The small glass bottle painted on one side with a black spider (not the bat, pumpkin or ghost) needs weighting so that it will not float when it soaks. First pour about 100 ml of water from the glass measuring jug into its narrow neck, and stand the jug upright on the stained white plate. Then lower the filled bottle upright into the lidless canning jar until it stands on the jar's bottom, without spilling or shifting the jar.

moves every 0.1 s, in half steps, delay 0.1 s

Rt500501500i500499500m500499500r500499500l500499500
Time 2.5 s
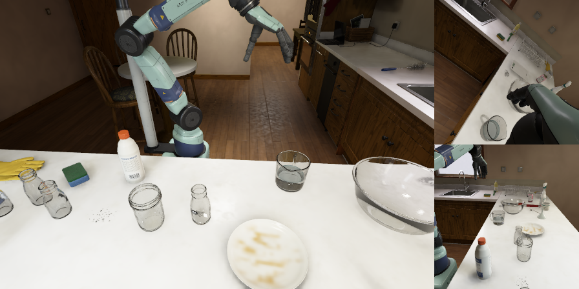C533 R536540430500600500599500487096t515488623i521606624m504606625r487607622l472604602e430528467

R502502500500504500500t500512501i500488501m500488500r500488500l500491505
R506508498498508500500t500509501i500492501l500492504
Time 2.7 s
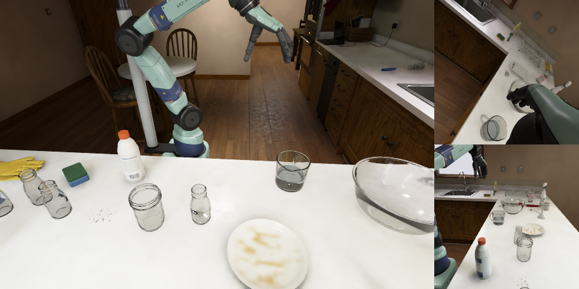C533 R536540430500600500599500487096t515489623i521604625m504605625r487605622l472603603e430528467

R512516494496518498500t500507501i500494500m500495500r500496500
R518526490496528496500i500499500m500501500r500497500l501497501
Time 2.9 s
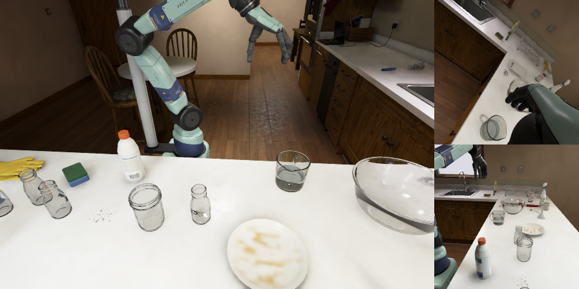C533 R537541430500600499599500485084t515497624i521596625m504596625r487596622l472596607e430528468

R522534485494536496500t500508501i500496501m500499500l500501500
R526540483494542496500t500501500i500499500m500500499
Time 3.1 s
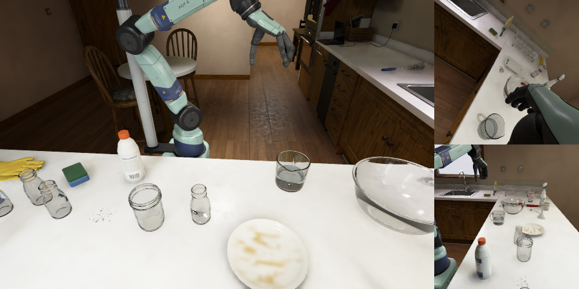C533 R538542429501600498598499479083t515498625i521595625m504597625r487597622l473593608e430527470

R528542483492544496500t500509501i500494501m500497500
R530542485492546496500t500497499i500502499m500499500
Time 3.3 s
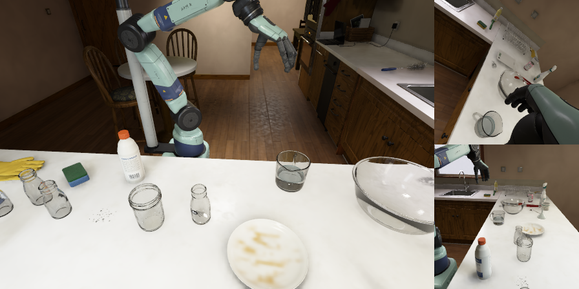C533 R541546427502600496593497464078t515502625i521593626m504596625r488594622l472595607e430526474

R528542485492546494500t500507500i500497500m500497500
R530544485492546494500t500496499i500502499m500499500
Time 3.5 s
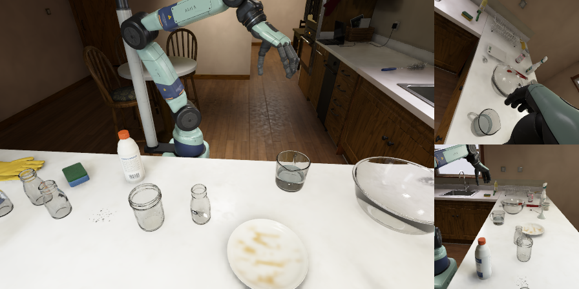C533 R543550426502600493587495451075t515503625i521593626m504595625r488594622l472595607e432525478

R528544483492544494500i500501500
R530546483492544496500
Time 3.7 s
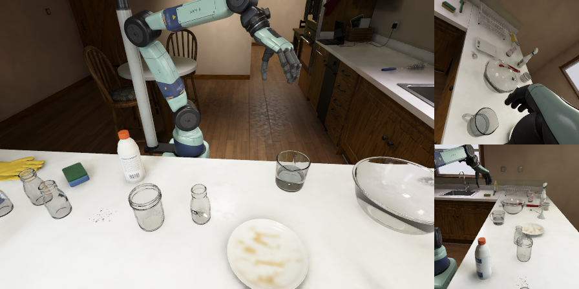C533 R546554424503600491579492440074t515504625i521592625m504594625r488594622l472595607e434524481

R528546483492544496500
R530548485492546496500
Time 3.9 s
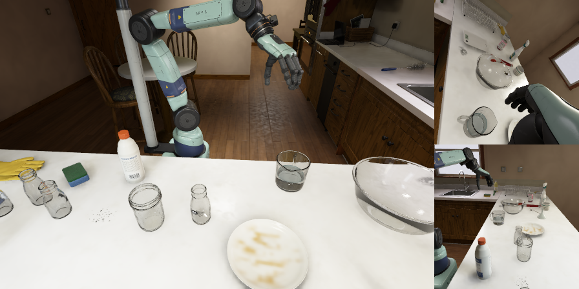C533 R548558423502599488571490430078t515501624i521594625m504594625r488594622l472595607e438523484

R528550485492546496500
R530550483492546496500
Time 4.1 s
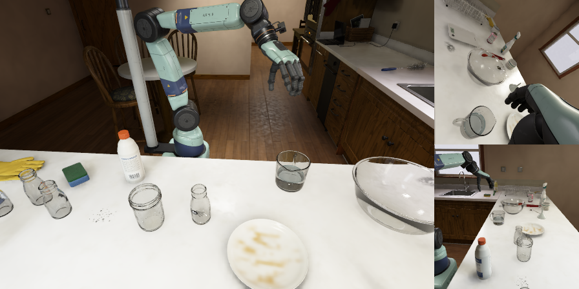C533 R550561422502599486563488423078t515501624i521594626m504594625r488594622l472595607e442522487

R530550483492546496500
R530550483492546494500
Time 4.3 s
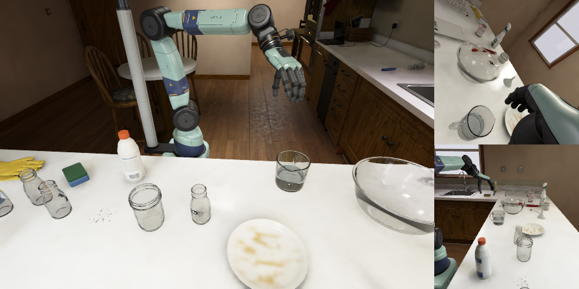C533 R552565420501599484552486416078t515501624i521594626m504594625r488594622l472595607e447521488

R530550485492546494500
R528552483492546496500
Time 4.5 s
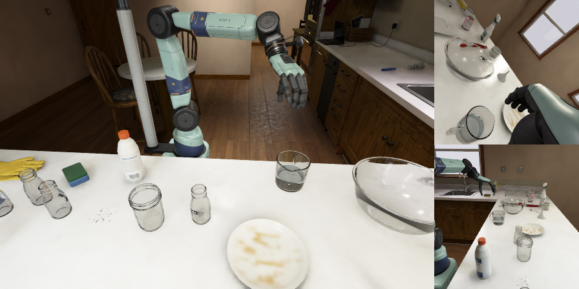C533 R555570418500598481539483410078t515501624i521594626m504594625r488594622l472595607e453520489

R530554483492546496500
R530556483492544496500
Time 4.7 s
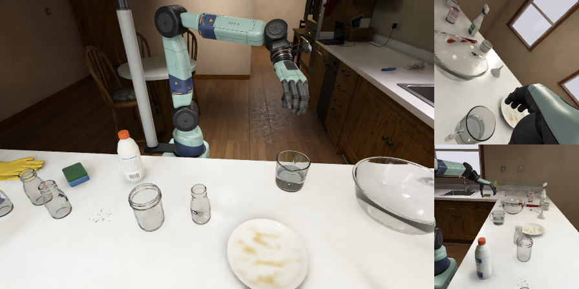C533 R558575417498598479523480405078t515501624i521594626m504594625r488594622l472595607e460520490

R530556485492544496500
R530558483492544496500
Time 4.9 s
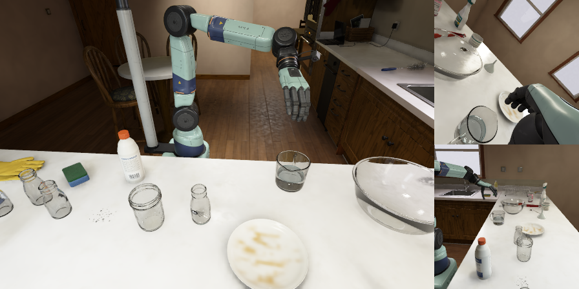C533 R560580415496597477510477403078t515501624i521594626m504594625r488594622l472595607e468520491

R530560483492546496500
R530560483492546496500
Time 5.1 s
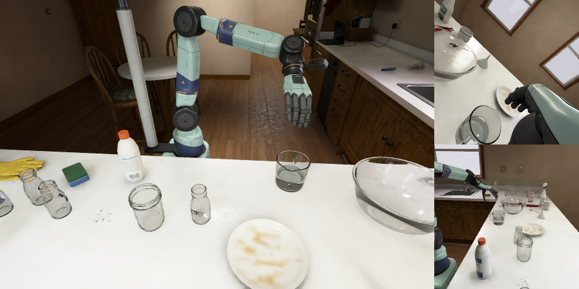C533 R562584414494597475500475403078t515501624i521594626m504594625r488594622l472595607e476521492

R530560483492544496500
R528558485492542496500e606536515
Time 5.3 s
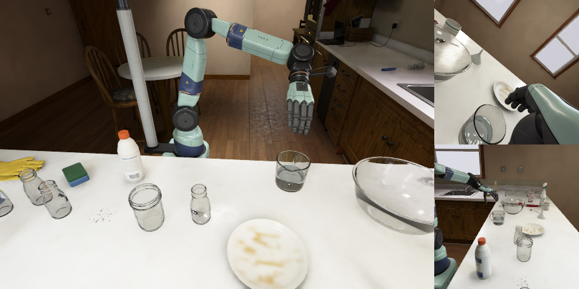C533 R565590412491596474483473405078t515501624i521594626m504594625r488594622l472595607e486523492

R524552487494536496500
R518538492496528496500
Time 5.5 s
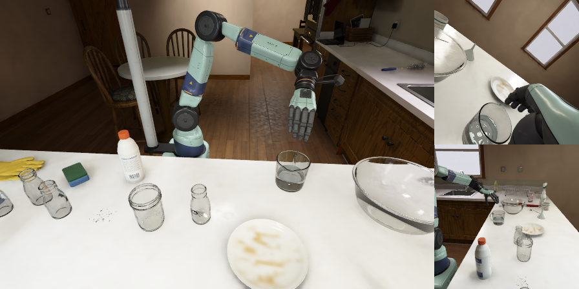C533 R567594411490596473473471408078t515501624i521594626m504594625r488594622l472595607e495525493

R510522494498516498500
R506510496
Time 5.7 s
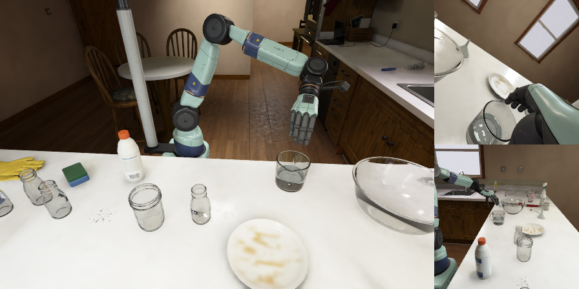C533 R569598410488595472464470412078t515501624i521594626m504594625r488594622l472595607e502528494

R502502498500502500500
hold
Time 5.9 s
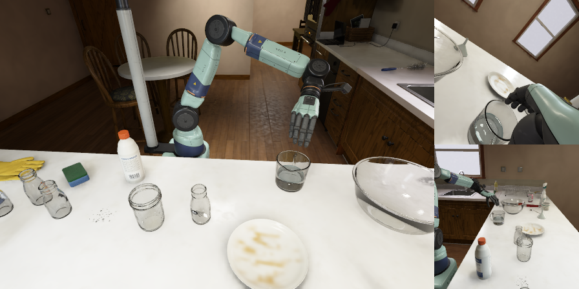C533 R569599409488595473462470413078t515501624i521594626m504594625r488594622l472595607e504529494

hold
R500502500
R500510500
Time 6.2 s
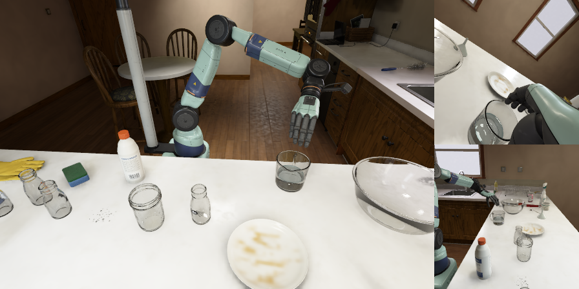C533 R569599409488595473461470413078t515501624i521594626m504594625r488594622l472595607e505530494

R500522500
R500544500
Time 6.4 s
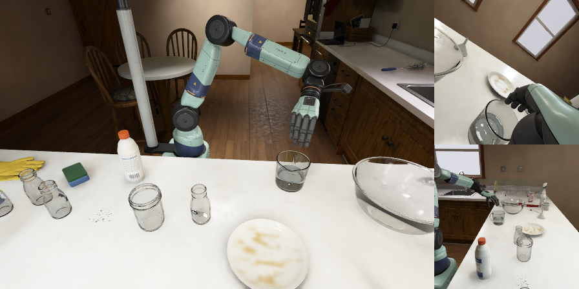C533 R569600409488595473461470413078t515501624i521594626m504594625r488594622l472595607e505530494

R502562500
R502572500
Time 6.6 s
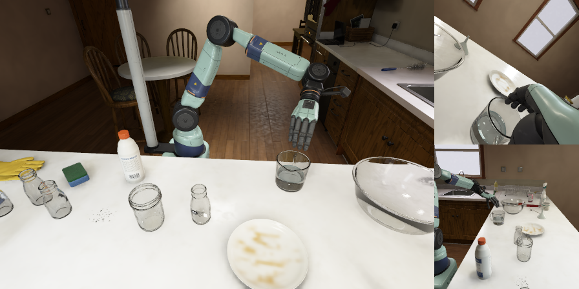C533 R570604409488595473461470413078t515501624i521594626m504594625r488594622l472595607e506530494

R502572500
R500564500
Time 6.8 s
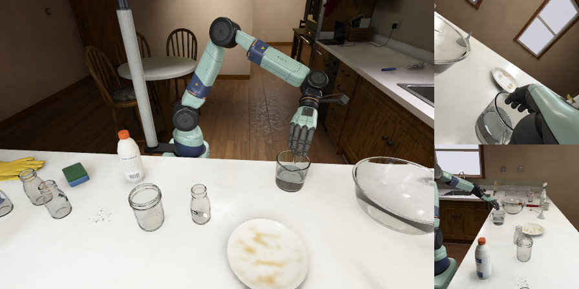C533 R570610409488595473461470413078t515501624i521594626m504594625r488594622l472595607e508532494

R500556500
R498542500
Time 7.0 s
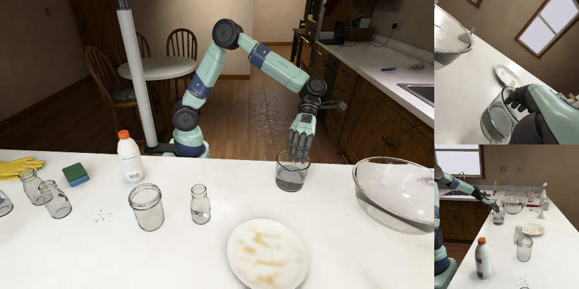C533 R570616409488595473461470413078t515501624i521594626m504594625r488594622l472595607e511533494

R500532500
R500518500
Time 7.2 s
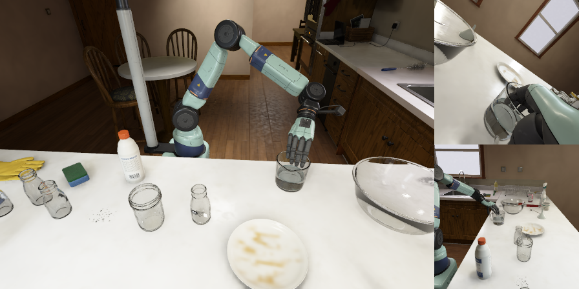C533 R570620409488595473461470413078t515501624i521594626m504594625r488594622l472595607e513534495

hold
hold
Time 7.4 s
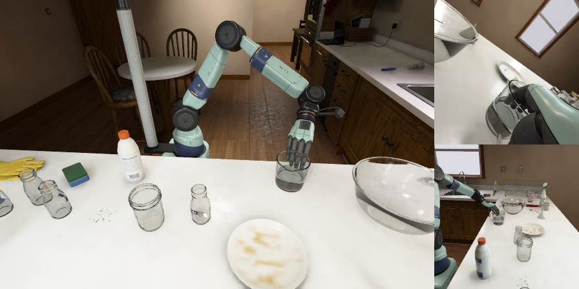C533 R570621409488595473461470413078t515501624i521594626m504594625r488594622l472595607e514535495

hold
Rt501508500i500494500m500493500r500493500l500494502
Rt503524500i500485500m500488500r499485500l497495502
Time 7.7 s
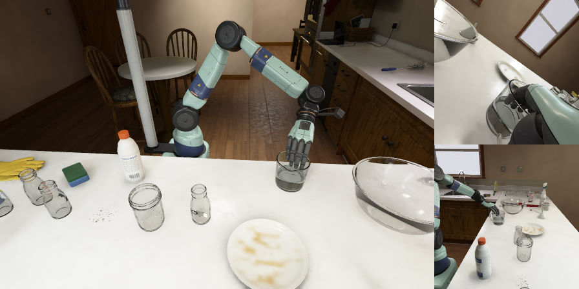C533 R570621409488595473461470413078t515501624i521594626m504594625r488594622l472595607e514535495

Rt502524501i501485500m499491501l497495502
Rt504531496i500488500m499492502r500488500l498496501
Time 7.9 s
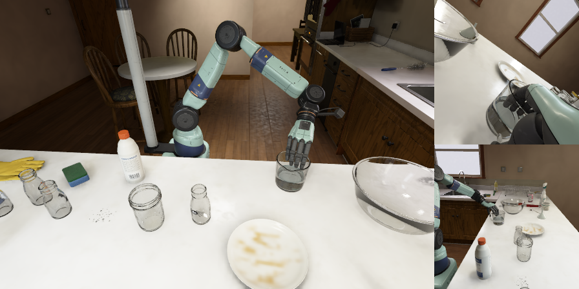C533 R570621409488595473461470413053t517516625i521583626m504585625r487583622l471590609e514535495

Rt505533490i500503500m500491502r501490500l500498500
Rt505532486i500498500m500490501r501490500l500499500
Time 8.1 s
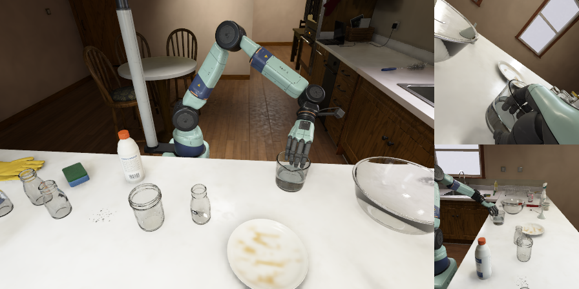C533 R570621409488595473461470413031t519534623i521578626m503581627r487577622l470587610e514535495

Rt505529481i500490500m501489499r500493500l501497500
Rt504525478m500488498l501496500
